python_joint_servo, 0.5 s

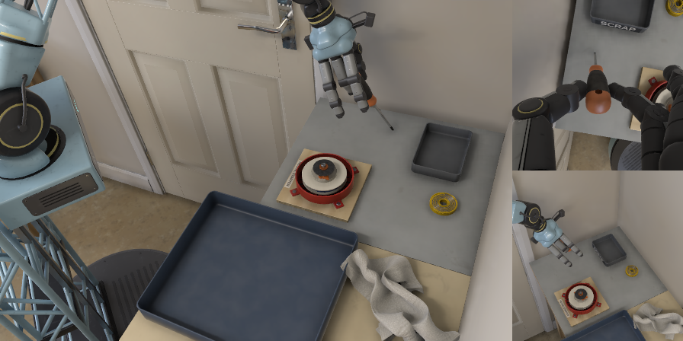R joints -25 41 -36 105 16 22 119, 799 -105 161, 31 -29 -90, -68 -73 0, 25, tips 0 -25 176, 30 95 176, 0 23 178, -30 95 176. Torso joints 515. Base. Camera 275 -908 936, 19 65 -74, 90 -42 -14
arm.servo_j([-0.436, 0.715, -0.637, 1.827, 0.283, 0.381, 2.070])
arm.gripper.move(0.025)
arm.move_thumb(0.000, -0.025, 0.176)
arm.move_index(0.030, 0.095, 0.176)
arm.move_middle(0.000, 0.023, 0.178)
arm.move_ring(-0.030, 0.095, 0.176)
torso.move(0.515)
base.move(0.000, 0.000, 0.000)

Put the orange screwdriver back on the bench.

arm.servo_j([-0.368, 0.715, -0.547, 1.820, 0.324, 0.476, 2.025])
arm.gripper.move(0.011)
arm.move_thumb(0.000, -0.016, 0.173)
arm.move_index(0.030, 0.094, 0.176)
arm.move_middle(0.000, 0.009, 0.173)
